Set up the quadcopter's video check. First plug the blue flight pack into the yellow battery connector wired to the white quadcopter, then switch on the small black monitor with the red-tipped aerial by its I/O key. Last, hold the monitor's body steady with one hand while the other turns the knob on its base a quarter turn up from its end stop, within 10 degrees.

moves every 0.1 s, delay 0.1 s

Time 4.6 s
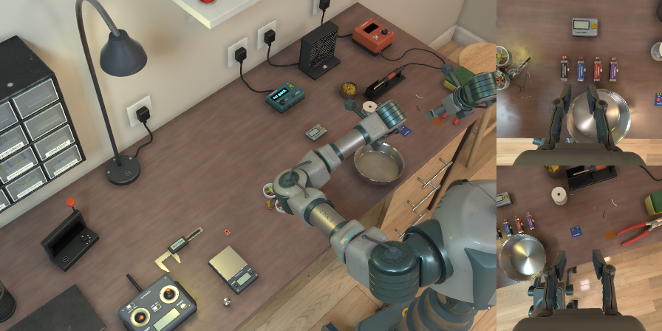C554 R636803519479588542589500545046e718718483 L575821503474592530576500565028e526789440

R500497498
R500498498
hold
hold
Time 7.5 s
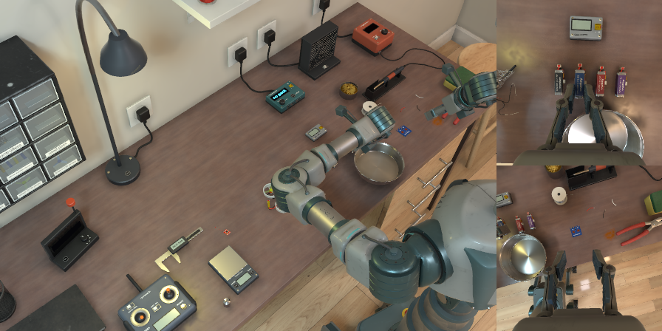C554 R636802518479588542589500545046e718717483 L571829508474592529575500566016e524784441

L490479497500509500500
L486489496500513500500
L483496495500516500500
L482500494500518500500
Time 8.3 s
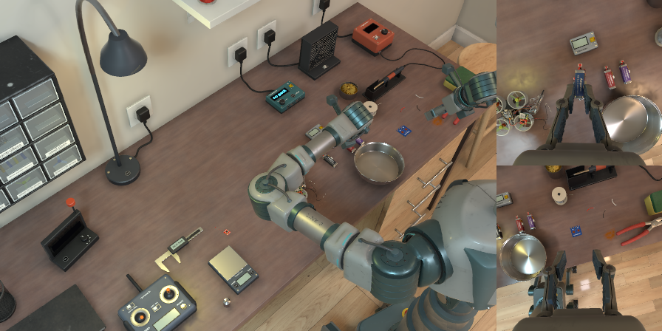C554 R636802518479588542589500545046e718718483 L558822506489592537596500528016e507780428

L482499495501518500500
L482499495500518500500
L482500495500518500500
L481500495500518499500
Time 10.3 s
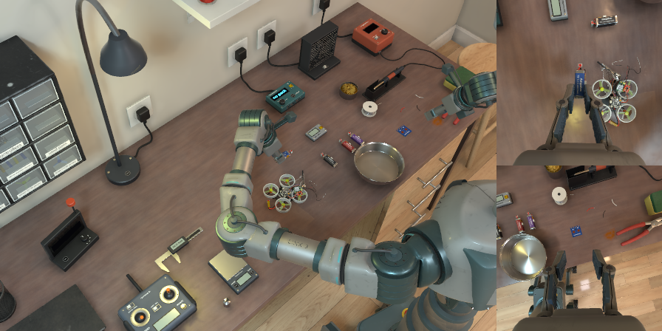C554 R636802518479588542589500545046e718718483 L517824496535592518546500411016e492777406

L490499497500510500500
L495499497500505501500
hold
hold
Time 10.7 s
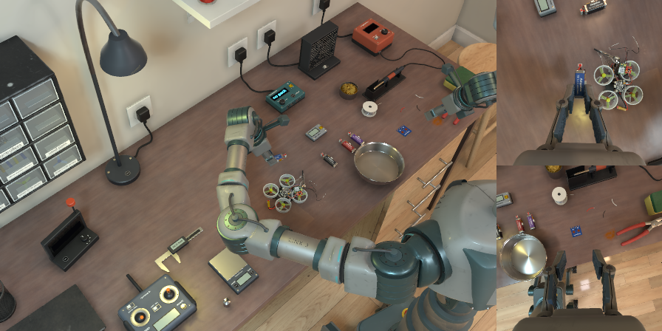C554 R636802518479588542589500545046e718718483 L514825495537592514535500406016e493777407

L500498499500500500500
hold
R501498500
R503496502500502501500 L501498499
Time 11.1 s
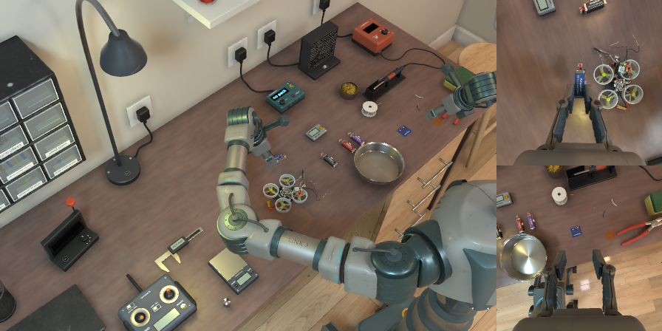C554 R636802518479588542589500545046e718718483 L514825495537592514535500406016e493777407

R506494505500504502500
R510492508500505503500
R513491511500507505500e513505493
R516490513500510506500e515506492
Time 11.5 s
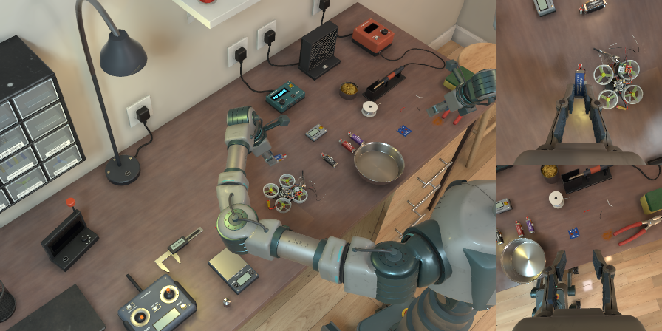C554 R639800521478587543592503539046e724720480 L514825495537592514535500406016e493777407

R518488514499511507500e517510491
R520488515499512509500e522513488
R521488516499513510500e522517488
R521489515498514511500e523520488
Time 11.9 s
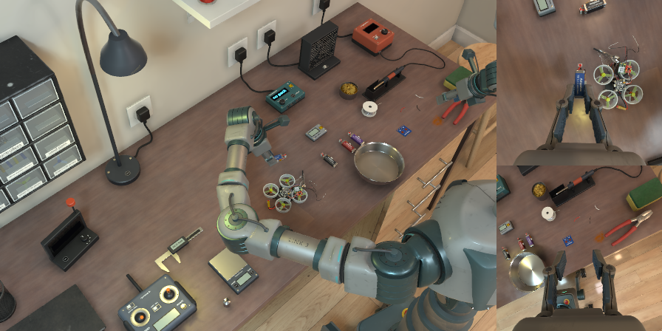C554 R647796528475585546596516523046e734727474 L514825495537592514535500406016e493777407

R521491514496514513500e522525488
R518493513495513515500e521530489
R514495512495513516500e518534492
R509497510494512517500e515537494
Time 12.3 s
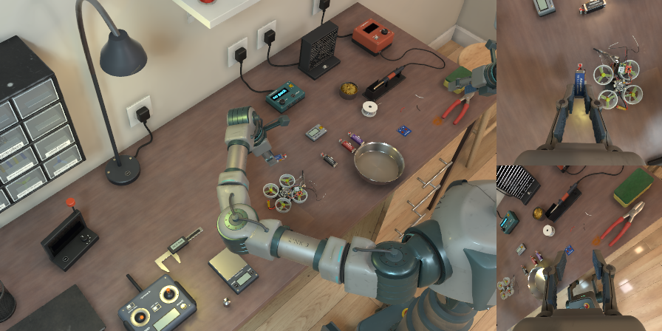C554 R655793534466582546593537502046e744742469 L514825495537592514535500406016e493777407

R503500508493510518500e511543497
R495501507492508519500e504546502
R485501505491505520500e498547506 Le501500503
R477508502489503519500e492551511
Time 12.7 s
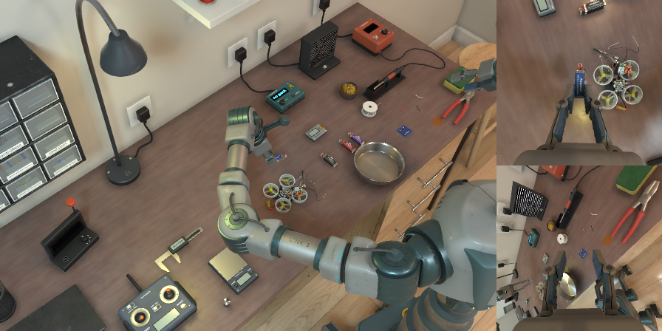C554 R654793539450575543577561484046e747761469 L514825495537592514535500406016e493777407

R470517499486503515500e481557519
R459523496484501512500e471556525
R447527492484499508500e461549531
R438528485484496503500e452541534
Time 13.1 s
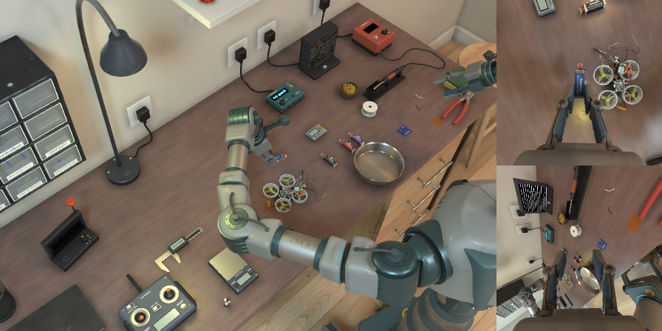C554 R639802539434570528562571467046e736783479 L514825495537592514535500406016e493777407

R430526478485493499500e443532537
R426519472488492495500e437520537
R425513467492490492500e433509536
R427507462496489489500e429497534
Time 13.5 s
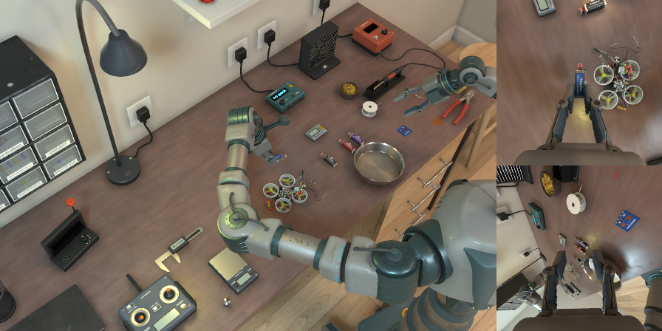C554 R607813529435576505568561459046e709793496 L514825495537592514535500406016e493777407

R434504461500489486500e429487529
R440501461504490484500e428478524
R450499465507491483500e431470518
R458497469511492483500e433464512
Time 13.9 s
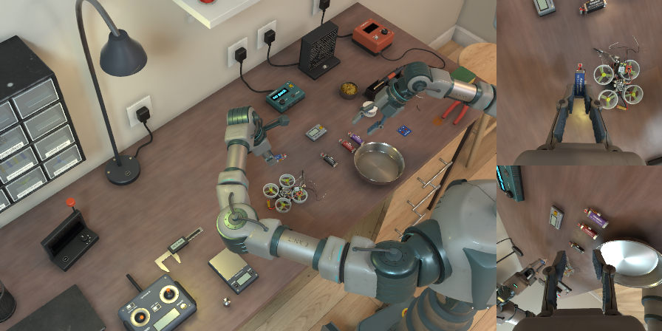C554 R579815513453588497585544472046e678783507 L514825495537592514535500406016e493777407

R466495475515494483500e437460505
R473493481518496483500e442457499
R480490488520498484500e446458493
R484489494522498486500e451461488
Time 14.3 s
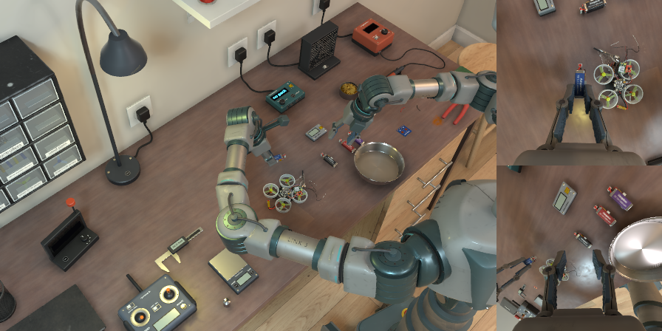C554 R564814504478596516596523488046e652765507 L513825495537592514535500406016e493777407

R484489498521498489500e457465485
R485490500520498491500e460468482
R487489502520498493500e466471481
R490487504519498494500e471475481
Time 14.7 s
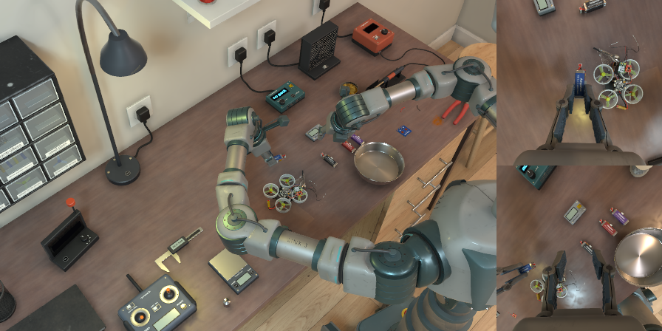C554 R556810503494589545600509496046e635750500 L513825495537592514535500406016e493776407

R492486505517499495500e476479482
R493486505515499496500e479483483
R494487505512500497500e483486484
R496488504510500498500e485491487
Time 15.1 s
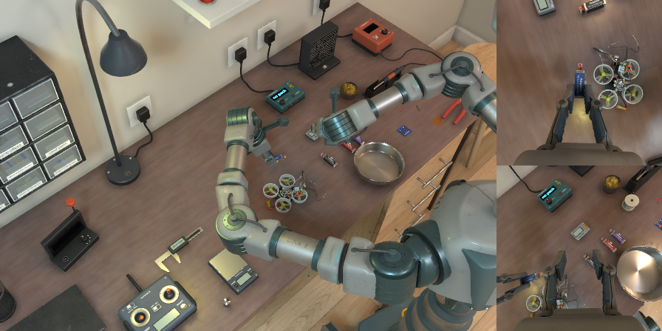C554 R552805506499575566600502499046e626741493 L513825495537592514535500406016e493776407

R498491503508500499500e490495491
R499494501505499500500e493497494
R501496500
R502497499500500500500
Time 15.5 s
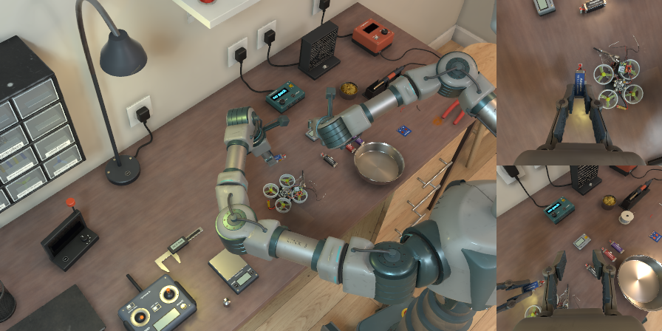C554 R550802507500568573600500500046e624738490 L513825495537592514535500406016e493776407

hold
hold
hold
hold
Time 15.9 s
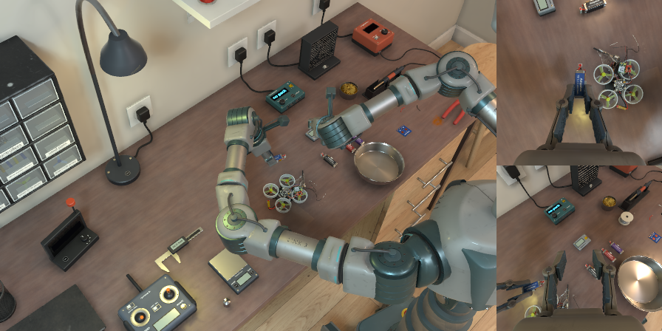C554 R551802507500568573600500499046e624738490 L513825495537592514535500406016e493776407

hold
R503499500
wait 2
R502500500
R501511500
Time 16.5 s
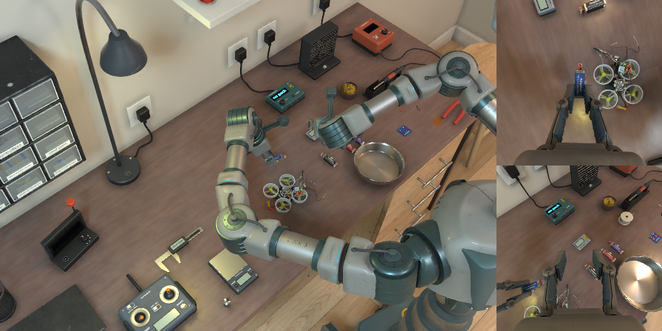C554 R551802507500568573600500499046e624738491 L513825495537592514535500406016e493776407

R501524499
R502529499
R502529500
R501529499
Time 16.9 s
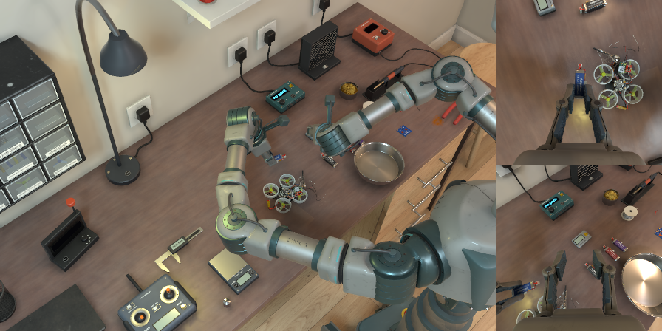C554 R551813507501569573600500499046e622745491 L513825495537592514535500406016e493776407

R501527499
R502515500
R502504499
hold
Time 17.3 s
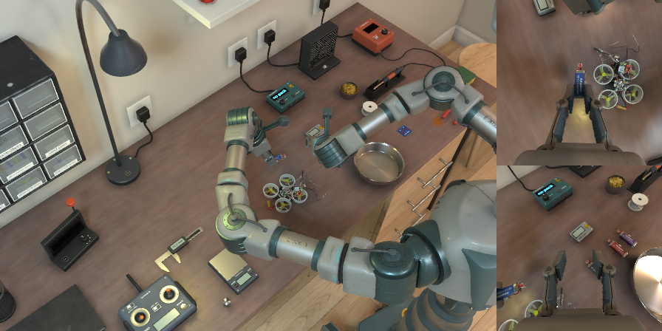C554 R551822507501568573600500499046e621750491 L513825495537592514535500406016e493776407

hold
R501499500 B500501500
B497506501
B492517502
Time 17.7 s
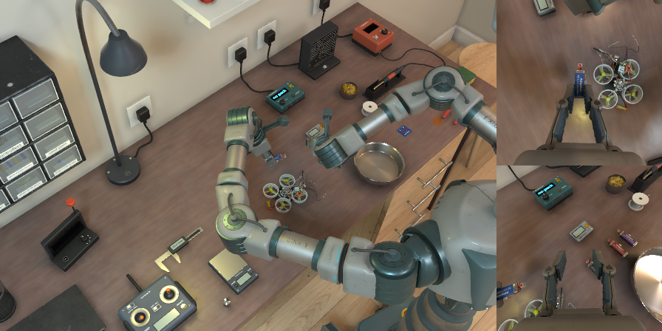C554 R551822507500569573600500499046e620751490 L513825494537592514535500406016e492776406

B486530503
B481541504
R495498494501500499500 B477549505
B475554505
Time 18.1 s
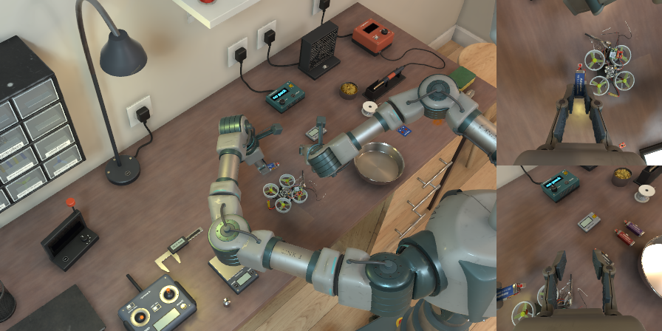C554 R541822494499569573600501501046e606751475 L503824481536592514536500407016e480776389

B474555505
B474554506
B476549506
B479542505
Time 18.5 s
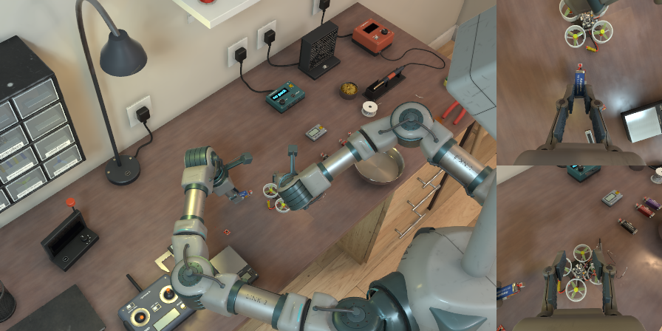C554 R521822470499568573600500502046e589751454 L484825457537592515537500407016e464776367

B483534504
B488524503
B494512501
hold
